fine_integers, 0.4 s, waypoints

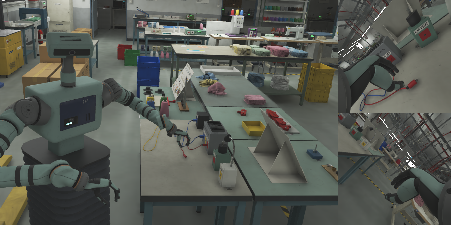R 501 -168 200, 30 30 -90, 58 70 42, 25, tips 12 21 104, 18 59 105, 4 58 105. L 255 589 76, 16 16 -97, -43 -88 -21, 25, tips 13 -21 104, 18 -58 105, 3 -58 105. Base. Camera 1286 -833 914, -59 73 -34, 76 65 5
50147,-16819,19968,9940,27241,5893,2511,1240,2067,10446,1750,5857,10500,366,5817,10485,25495,58862,7558,-28628,6805,-1774,2500,1311,-2050,10417,1784,-5814,10509,319,-5806,10486,0,0,0

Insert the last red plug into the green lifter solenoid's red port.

50130,-16816,19981,9943,27246,5892,2498,1298,1997,10435,1756,5871,10492,391,5873,10483,25714,59658,698,-30687,7176,-1089,2520,1305,-2008,10412,1787,-5797,10506,315,-5835,10493,8,-10,0
